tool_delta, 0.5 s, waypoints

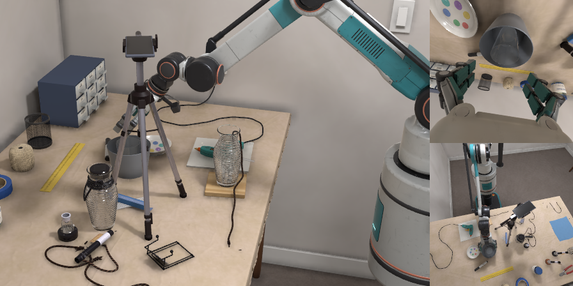R -241 855 1730, -55 82 17, -29 1 -96, 110. Camera 1017, 1 47 88, 100 -3 0

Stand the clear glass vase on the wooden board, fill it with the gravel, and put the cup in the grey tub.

R499500472500500500499
